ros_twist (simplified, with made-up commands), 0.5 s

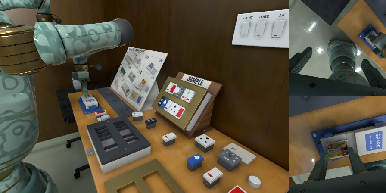R 422 -30 56, 0 1 -100, -50 -86 -1, 44. L 400 153 278, 0 0 -100, 0 -100 0, 110. Base. Camera -83 -686 350, 80 46 -38, 50 -87 0

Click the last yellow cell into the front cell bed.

right_twist: {linear: {x: -0.001, y: -0.003, z: -0.011}, angular: {x: -0.02, y: 0.01, z: 0.02}}
right_gripper: {position: 0.039}
left_twist: {linear: {x: 0.000, y: 0.000, z: 0.000}, angular: {x: 0.00, y: 0.00, z: 0.00}}
left_gripper: {position: 0.110}
cmd_vel: {linear: {x: 0.000, y: 0.000}, angular: {z: 0.000}}
